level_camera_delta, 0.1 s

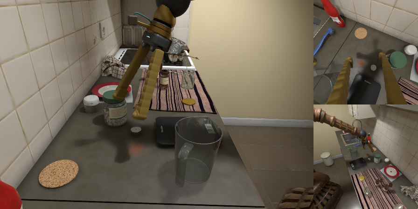R -76 293 541, -38 90 -22, -55 -2 83, 114. Camera 442, 1 47 88, 100 -3 0

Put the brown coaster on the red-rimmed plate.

R460517469507490489500
